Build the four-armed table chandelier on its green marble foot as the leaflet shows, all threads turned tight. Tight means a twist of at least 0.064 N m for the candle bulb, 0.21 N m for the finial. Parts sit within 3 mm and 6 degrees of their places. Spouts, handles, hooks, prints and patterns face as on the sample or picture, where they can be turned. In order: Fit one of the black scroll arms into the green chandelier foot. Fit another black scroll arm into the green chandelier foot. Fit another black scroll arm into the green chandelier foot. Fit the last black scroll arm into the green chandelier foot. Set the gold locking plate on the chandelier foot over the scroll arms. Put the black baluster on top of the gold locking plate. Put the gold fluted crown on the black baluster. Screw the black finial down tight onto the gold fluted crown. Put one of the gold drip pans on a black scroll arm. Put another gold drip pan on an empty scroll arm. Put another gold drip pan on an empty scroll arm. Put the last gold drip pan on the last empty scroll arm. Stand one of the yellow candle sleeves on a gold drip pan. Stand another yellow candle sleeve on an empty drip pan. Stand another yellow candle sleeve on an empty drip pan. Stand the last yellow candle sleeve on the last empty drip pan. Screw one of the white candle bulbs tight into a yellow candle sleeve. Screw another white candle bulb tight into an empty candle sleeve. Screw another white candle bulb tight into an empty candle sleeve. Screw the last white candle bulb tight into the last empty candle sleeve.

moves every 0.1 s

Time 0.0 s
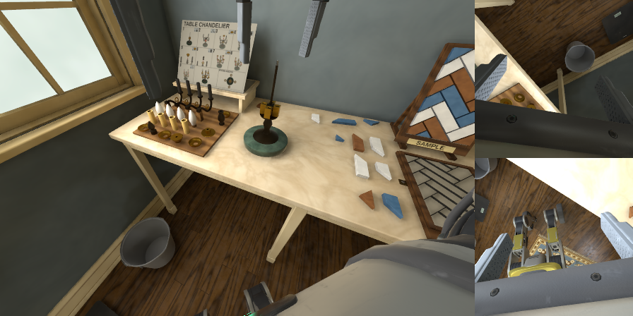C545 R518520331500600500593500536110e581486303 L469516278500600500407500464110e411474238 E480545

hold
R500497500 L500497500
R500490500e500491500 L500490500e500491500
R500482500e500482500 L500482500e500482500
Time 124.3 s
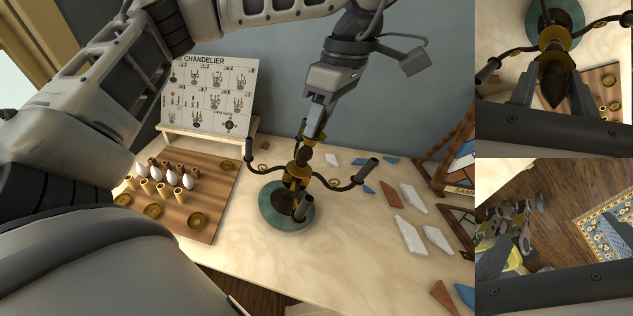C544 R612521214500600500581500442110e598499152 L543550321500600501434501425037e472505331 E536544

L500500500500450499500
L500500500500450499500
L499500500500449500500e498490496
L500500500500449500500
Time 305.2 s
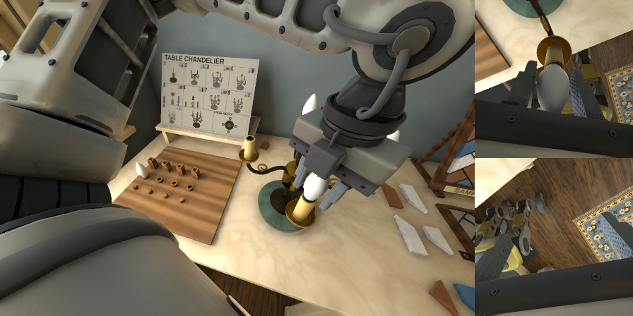C544 R612521214500600500581500442110e598499152 L533559287499600501561501421042e473491323 E536544

L500499500500448499500e497483488
L500499500500449500500
L500500499500449500500
L500500499500448499500
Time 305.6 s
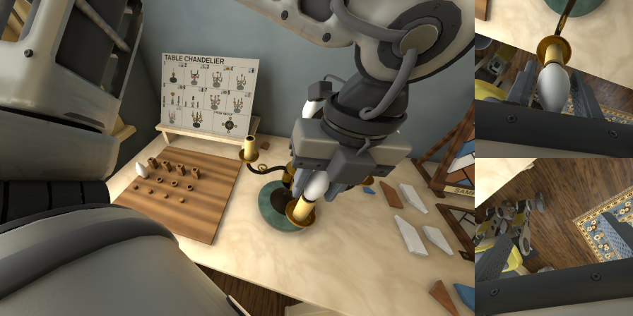C544 R612521214500600500581500442110e598499152 L533559287499600501600501497042e472484318 E536544

L500500500500452499500
L500500500500471500500
L500500500500490500500
hold
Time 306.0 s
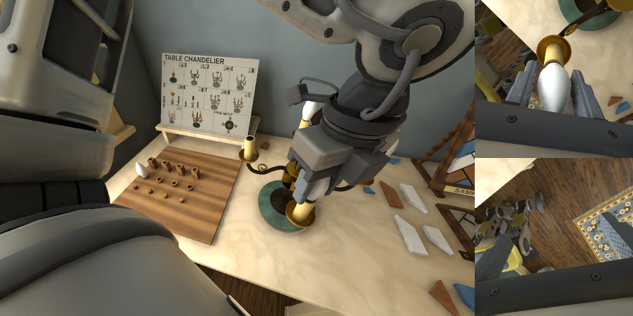C544 R612521214500600500581500442110e598499152 L533559287500600501594500534042e471480314 E536544

hold
L500500500500512500486
L500500500500525501500
L500500500500538501500e501510508
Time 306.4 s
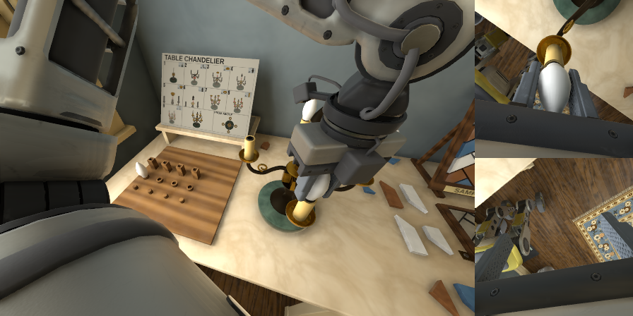C544 R612521214500600500581500442110e598499152 L533559287499600501600501508033e471482316 E536544

L500500500500547500500
L500500500500551500500
L500500500500551501500
L501500500500551501500
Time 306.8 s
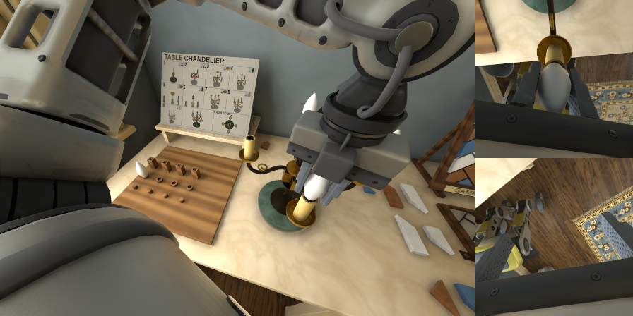C544 R612521214500600500581500442110e598499152 L533559287500600501577501436033e472488321 E536544

L501500500500552501500e503513509
L501500500500552501500
L501500500500552500500
L501500500500552500500
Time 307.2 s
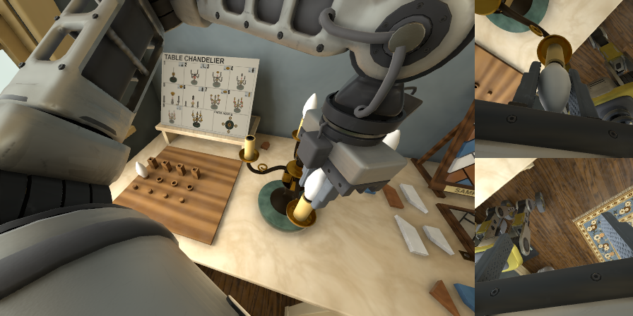C544 R612521214500600500581500442110e598499152 L533559287500600501508501400033e473495325 E536544

L501500500501551500500
L501500500501551501500e504511505
L501500499500552501500
L501500499500552500500
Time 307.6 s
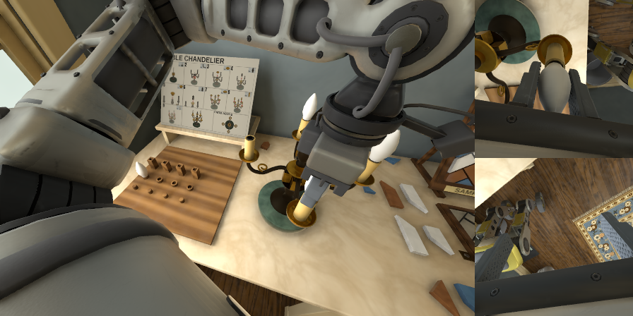C544 R612521214500600500581500442110e598499152 L533559288500600501443501418033e474501328 E536544

L500500499500552500500e503511504
L500500499500552501500
L500500499500552501500
L500500499500552501500
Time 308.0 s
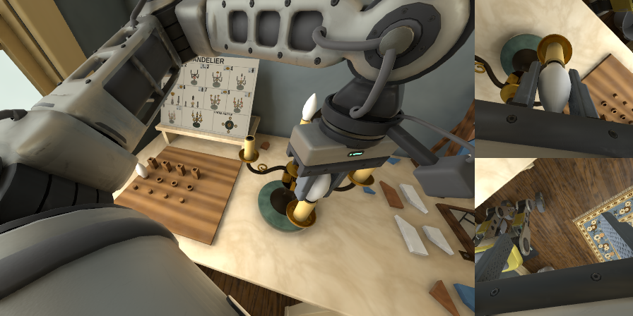C544 R612521214500600500581500442110e598499152 L533559288501600501400501493033e475507330 E536544

L499500498500552501500e504510502
L499500498500551501500
L499500498500551501500
L499500499500552502500
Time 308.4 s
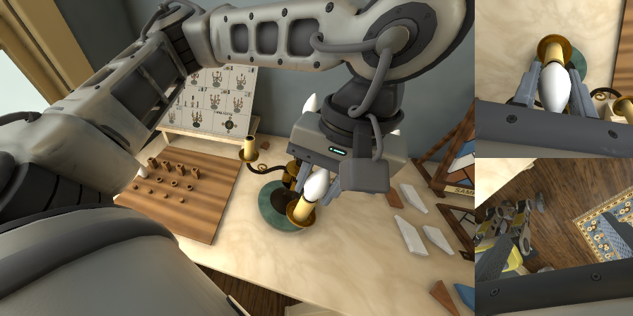C544 R612521214500600500581500442110e598499152 L533559287501600501424500565033e477512332 E536544

L499500499501552502500e505508501
L499500499501552501500
L499500499500552501500
L499500499500552501500
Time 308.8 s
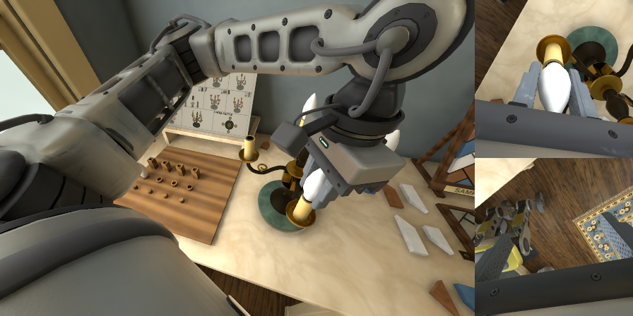C544 R612521214500600500581500442110e598499152 L533560287500600500494500600033e478517332 E536544

L499500499501548501500e504506500
L499500500501530501500
L499500500500511500500
hold
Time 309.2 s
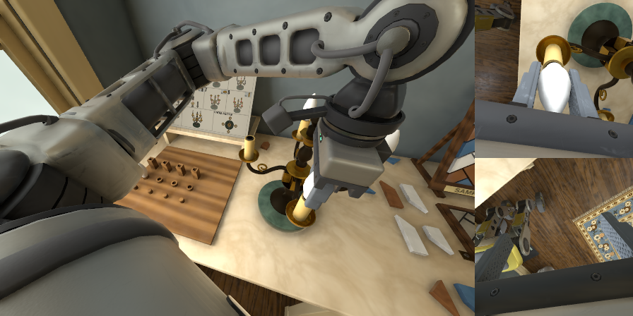C544 R612521214500600500581500442110e598499152 L533560287500600501531499595033e479519333 E536544

hold
L499500500500488500510
L499500500500474500509
L500500500500462499500
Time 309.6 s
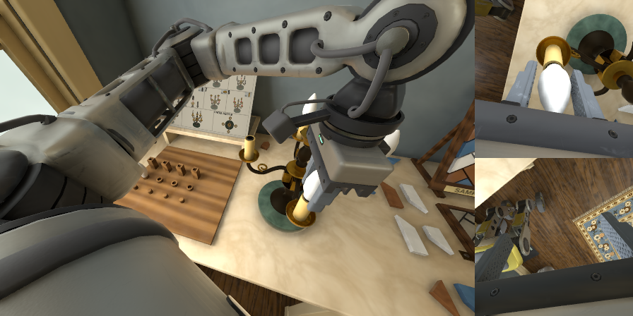C544 R612521214500600500581500442110e598499152 L533560287500600501504499600042e479518333 E536544

L501500500500454499500e496489499
L500500500500450500500
L500500500500448500500
L500500500500448499500
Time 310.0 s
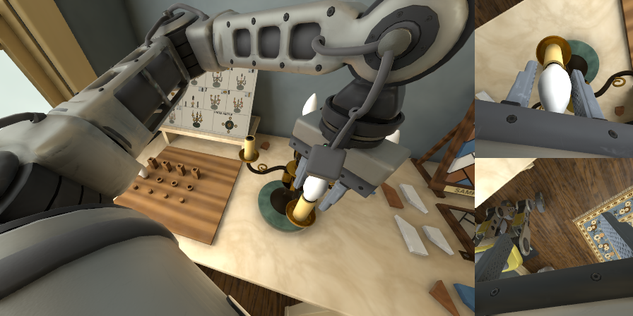C544 R612521214500600500581500442110e598499152 L533560287500600501434499575042e478514332 E536544

L500500500500449499500e496488498
L500500500500449499500
L501500500500448499500
L500500500500448500500e498488496
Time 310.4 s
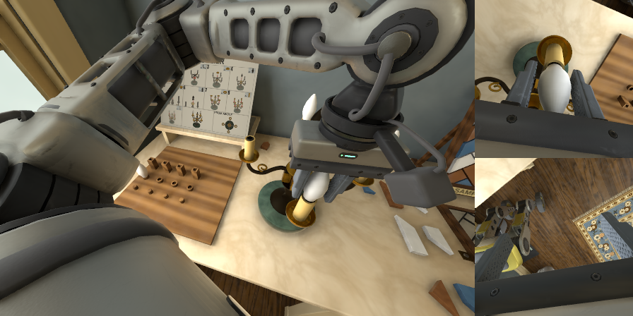C544 R612521214500600500581500442110e598499152 L533560287500600501400500506042e476509331 E536544

L500500500500449500500
L500499500500449499500
L500499500500448499500e495486496
L500500500500448499500
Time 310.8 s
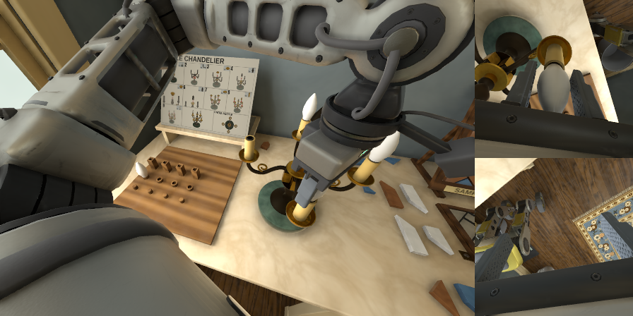C544 R612521214500600500581500442110e598499152 L533560287500600502426501433042e475503329 E536544

L501500500500449499500
L500500499500449499500
L500500500500449499500e497485493
L500500500500449500500
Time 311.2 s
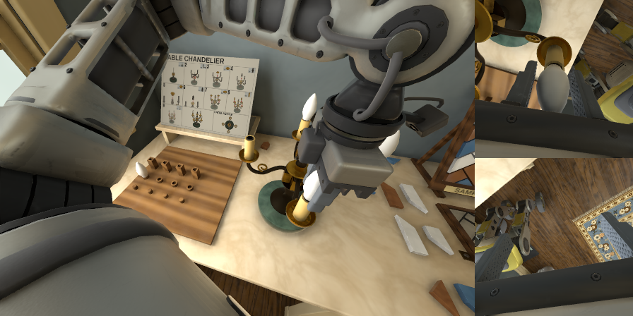C544 R612521214500600500581500442110e598499152 L533560287500600502495502400042e474498327 E536544

L500500500500448500500
L500500500500448499500
L500500500500449499500e497484491
L500500500500449499500
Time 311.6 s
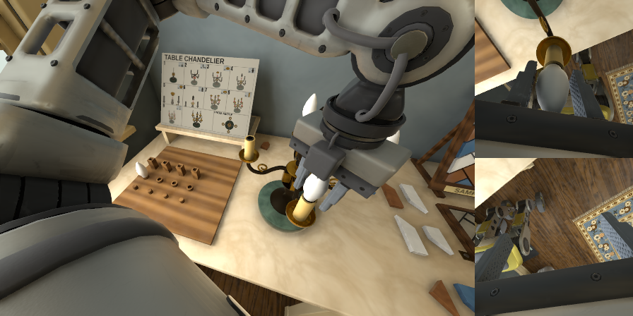C544 R612521214500600500581500442110e598499152 L533560287500600501567501426042e473491323 E536544

L500500500500449499500
L500500499500449500500
L500500500500448500500
L500500500500448499500e497483485
